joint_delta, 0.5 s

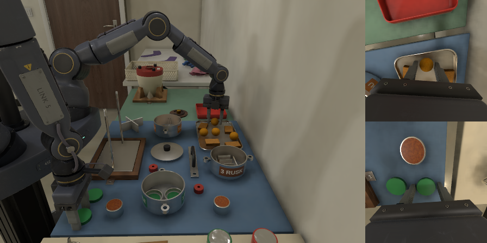R joints -22 49 -16 130 -52 10 43, 326 -142 12, 0 -1 -100, 34 -94 1, 57. L joints 20 59 -22 59 2 54 64, 552 482 26, 0 0 -100, 100 8 0, 43. Torso joints 491. Base. Camera 704 -469 502, -27 85 -45, 95 31 1

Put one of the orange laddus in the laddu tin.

R503500502499498502495452 L500502500497500502501496 B500500500
